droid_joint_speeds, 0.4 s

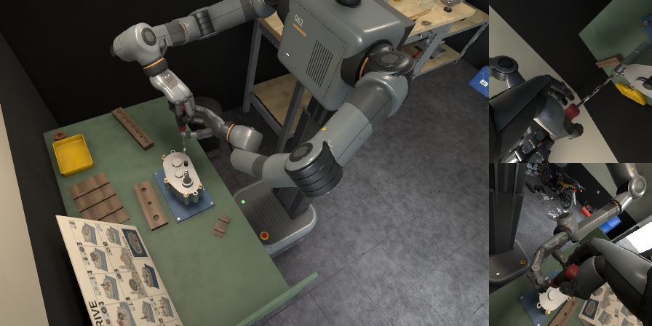R joints 36 42 -25 91 -89 98 105, 470 -113 1150, 0 0 -100, -39 92 0, 32, tips 16 22 123, 26 71 125, 6 71 125, -13 41 66. L joints 75 36 -119 103 -65 -52 51, 468 -112 1084, 94 -35 -1, 35 93 14, 52, tips 17 -12 123, 27 -81 125, 6 -81 124, -16 -81 121. Torso joints 844. Base. Camera 682 495 1807, -36 -45 -82, -86 50 10

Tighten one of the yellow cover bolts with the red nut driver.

[0.92, 0.13, -1.20, -0.53, 0.58, 0.41, -1.63, 0.67, 0.000, 0.000, 0.000, 0.000, 0.000, 0.000, 0.000, 0.000, 0.000, 0.000, 0.000, 0.000, 0.00, 0.00, 0.00, 0.00, 0.00, 0.00, 0.00, 0.45, 0.000, 0.000, 0.000, 0.000, 0.000, 0.000, 0.000, 0.000, 0.000, 0.000, 0.000, 0.000, 0.000, 0.000, 0.000, 0.000]
